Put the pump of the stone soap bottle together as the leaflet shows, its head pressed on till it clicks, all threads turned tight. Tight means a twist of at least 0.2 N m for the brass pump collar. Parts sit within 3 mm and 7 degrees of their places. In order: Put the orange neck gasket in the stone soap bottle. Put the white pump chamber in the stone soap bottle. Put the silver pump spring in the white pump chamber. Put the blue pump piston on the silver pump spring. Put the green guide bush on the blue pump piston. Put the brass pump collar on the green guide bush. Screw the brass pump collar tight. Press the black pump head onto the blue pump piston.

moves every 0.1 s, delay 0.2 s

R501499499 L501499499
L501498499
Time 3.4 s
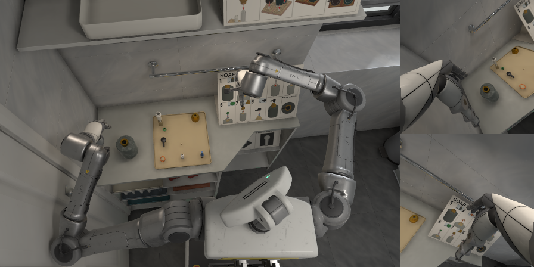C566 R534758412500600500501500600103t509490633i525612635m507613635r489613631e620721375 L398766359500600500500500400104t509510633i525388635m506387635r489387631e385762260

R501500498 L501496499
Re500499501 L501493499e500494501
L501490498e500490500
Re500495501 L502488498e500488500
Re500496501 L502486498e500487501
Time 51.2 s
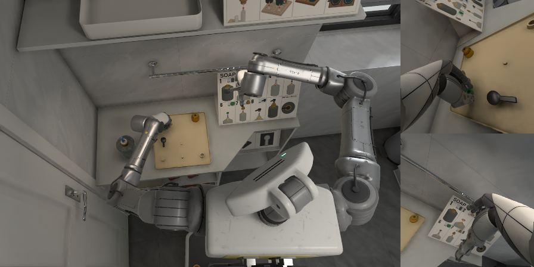C566 R534758412500600500501500600103t509490633i525612635m507613635r489613631e621705374 L446839408491599510425500434012t516464634i525436635m507435636r489456569e421773303

L486454482500492500500t501489497i499506498r500500497
L481454477500492500500t501488496r500500497
L479456474499492500500t501487496i499506498m499507497r500499497
L477458474499493500500t501488496r500499497
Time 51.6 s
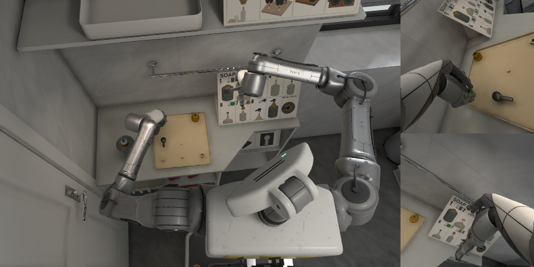C566 R534758411500600500501500600103t509490633i525612635m507613635r489613631e621705374 L441821402490599510433500426011t516464635i526436635m507436636r489456566e416771295

L475460474500493500500t501488496r500499497e482485477
L471468475500494500500t501488496e484485477
L466477476499495500500t501488497r500499498e484483479
L460485478499495500500t500488497
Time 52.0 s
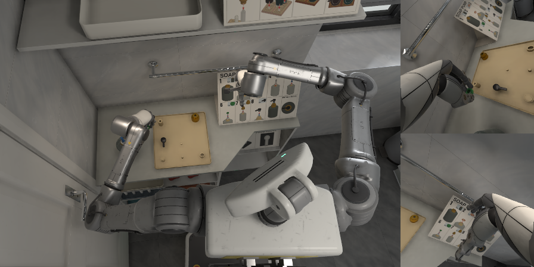C566 R534758412500600500501500600103t509490633i525612635m507613635r489613631e621705374 L430803391489599509441501419011t516463634i526436635m506436636r489455562e407765283

L455491480499495500500t500488497r500499499
L459496483t500488496
L467499486500498500500t500488496
L477501490500498501500t500488496
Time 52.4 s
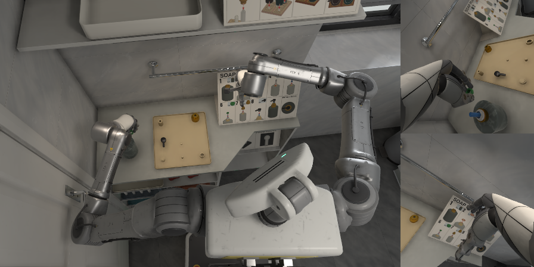C566 R534758411500600500501500600103t509490633i525612635m507613635r489613631e621705374 L412798382488599507447500415011t516463634i526436635m506436636r489454560e401757273

L486501494500498501500t500488497m500506498
L494500497t500488497i498507498
L499499498t500488497
Lt500488496
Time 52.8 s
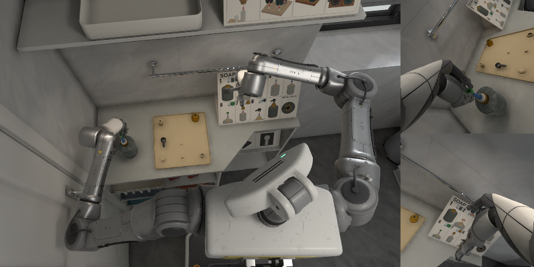C566 R534758412500600500501500600103t509490633i525612635m507613635r489613631e622705374 L403799379488599507449500414011t516463634i526436635m507436636r489454560e398753268

L501499499t500488496
Lt500488496
Lt500488496
Lt500488496
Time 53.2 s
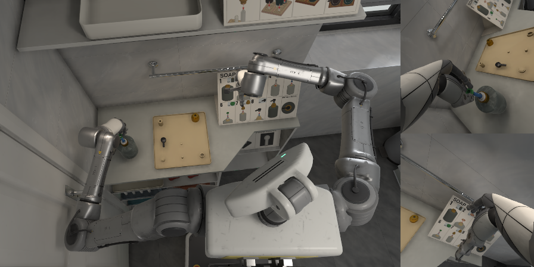C566 R534758412500600500501500600103t509490633i525612635m507613635r489613631e621705374 L402799379488599507449500414011t516464634i525436635m507436636r489454560e398753268

Lt500488497
Lt500488497
Lt499488497
Lt499488496i499506498
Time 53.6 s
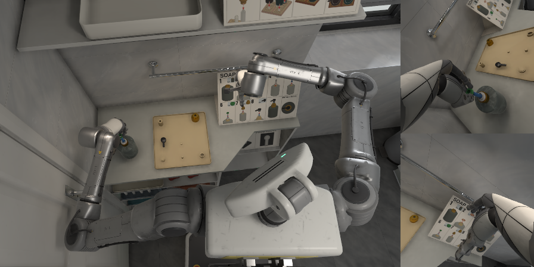C566 R534758412500600500501500600103t509490633i525612635m507613635r489613631e621705374 L403799379488599507449500414011t516464634i525436635m507436636r489454560e398753268

L501499499t499488496
L501502499t499488496
L501506499500500499500t499488496
L500509499499500498500t499488497
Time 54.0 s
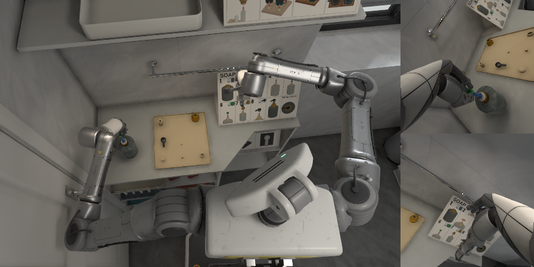C566 R534758412500600500501500600103t509490633i525612635m507613635r489613631e621705374 L403799379488599507449500414011t516464634i526436635m507436636r489454560e398753268

L500511499499500498500t499488497
L500516499499500498500t499488497
L501519499499500497500t499488496
L501516499t499488496e507509505
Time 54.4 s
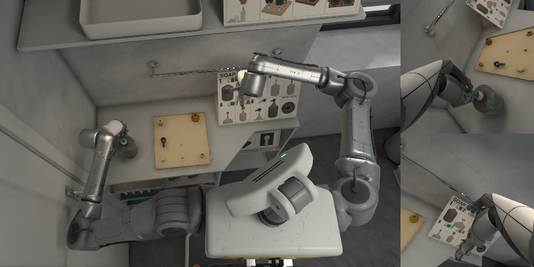C566 R534758412500600500501500600103t509490633i525612635m507613635r489613631e621705374 L402803379490599506449500414011t516464635i526436635m507437636r489454560e399754268

L501509499500500499500t499488496
L501503499t499488497
Lt499488497
L501499499t499488496
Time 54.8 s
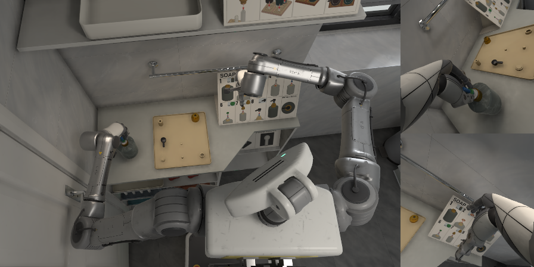C566 R534758412500600500501500600103t509490633i525612635m507613635r489613631e621705374 L402810379493600505449501414011t516464634i526436635m507436636r489454560e401757269

Lt498488496
Lt499491497i499505498m500504498
L501499499t500497499i500502499m500501499
L501500499t500500501i500499500m500499500
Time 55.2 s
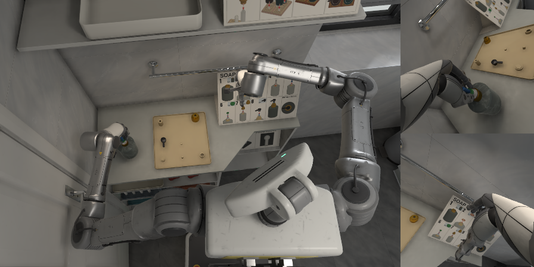C566 R534758412500600500501500600103t509490633i525612635m507613635r489613631e621705374 L402810379493600505449501414011t516464634i526436635m507436636r489454560e401758269

Lt500501500
L501500499i500499500m500499500
Lt500501499i500499500m500499500
L501499499500499500500t500502500i500497500m500497500
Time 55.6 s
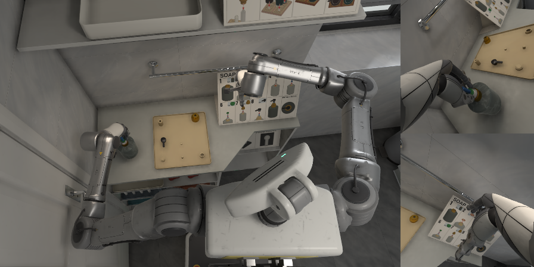C566 R534758412500600500501500600103t509490633i525612635m507613635r489613631e621705374 L402811379493600505449501414015t516466635i526435635m507435636r489454560e401758269

L501497499t499505500i500493500m500493500r500501503
L501494499500500500500t499507500i500491500m500491500r500502506
L501490499t499509499i500490500m500490499r500502508
L501486499t498510499i500490500m500490499r500501506
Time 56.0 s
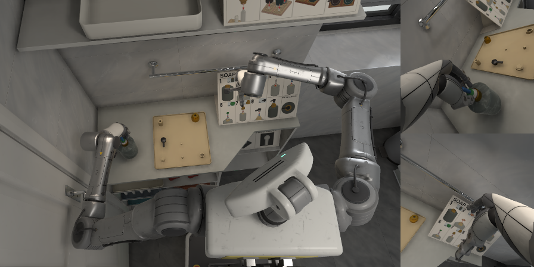C566 R534758412500600500501500600103t509490633i525612635m507613635r489613631e621705374 L402811379493600505450501413023t515469635i526430635m507430636r489455562e402758269

L501480499t498510500i500489500m500490500r500501505
L502476499500501500500t498511500i500489500m500490500
L508476502500502500500t498510500i500490500m500490500
L516479506500503499500i500494500
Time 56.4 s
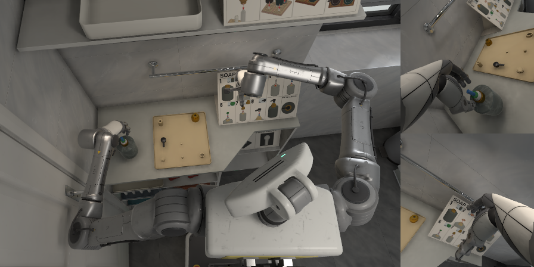C566 R534758412500600500501500600103t509490633i525612635m507613635r489613631e621705374 L402804379493600505450501414049t513481634i526416635m507417635r489457570e400756269

L526481512500505499500
L536481518500506500500
L543483522499507500500
L545485524499507499500e505507537
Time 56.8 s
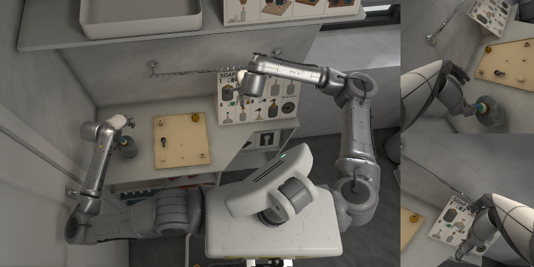C566 R534758411500600500501500600103t509490633i525612635m507613635r489613631e621705374 L411795383494600505445501417065t512489634i526408635m507409635r489457571e397753273

L546490525500508499500e509509540
L546496526500509499500e512509541
L544502527500510499500e515508542
L543509527499510499500e518510542
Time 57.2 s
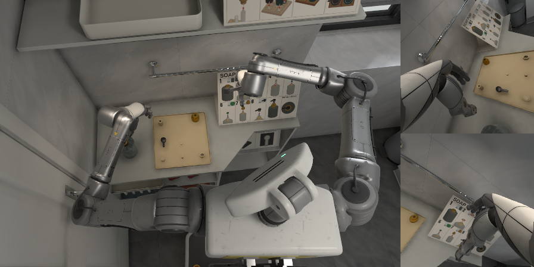C566 R534758412500600500501500600103t509490633i525612635m507613635r489613631e621705374 L430791394495600505436501423065t512490634i526408635m507408635r489457571e399755287

L542515527500511499500
L542519526500511499500
L541522523500511499500
L541525521500512499500
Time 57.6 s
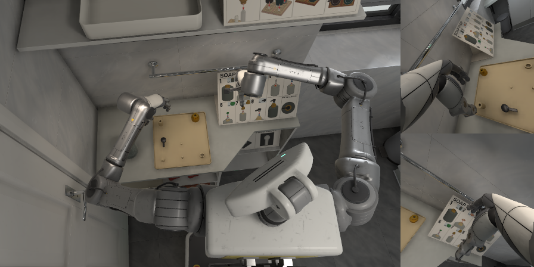C566 R534758412500600500501500600103t509490633i525612635m507613635r489613631e621705374 L448796407497600504424500435065t512490634i526408635m507408635r489457571e406759305

L541526520500512499500
L540527518500512499500
L540529517500512499500
L539532515499512499500
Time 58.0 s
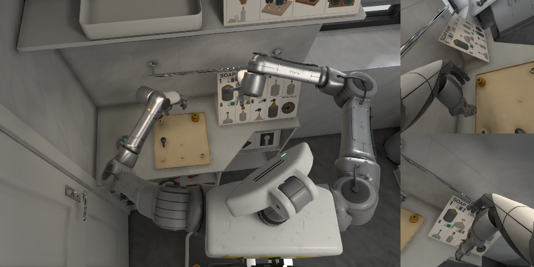C566 R534758412500600500501500600103t509490633i525612635m507613635r489613631e621705374 L466807416499600503414500449065t512490634i526408635m507408635r489457571e417762319

L535535513499513500500
L531537511500514500500
L523535508500513500500
L514530504500511500500
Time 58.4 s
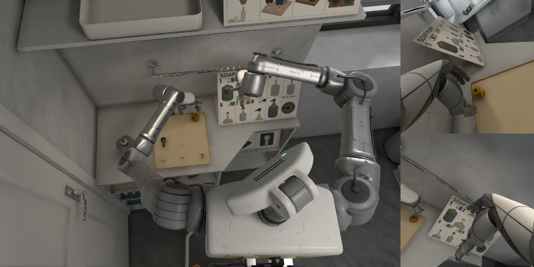C566 R534758412500600500501500600103t509490633i525612635m507613635r489613631e621705374 L482823423500600501406500467065t512490634i526408635m507408635r489457571e430764332

L507520501500508499500
L503511499500505499500
L500504499
L500500499
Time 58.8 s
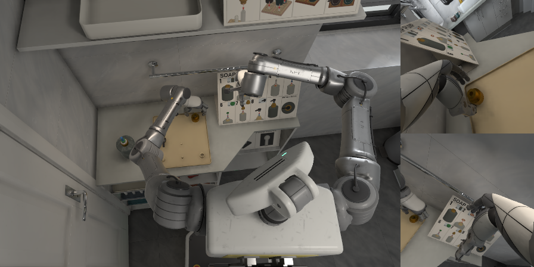C566 R534758412500600500501500600103t509490633i525612635m507613635r489613631e621705374 L487834425501600500402501482065t512490634i526408635m507408635r489457571e441764341

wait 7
L500499498
hold
L500499499
hold
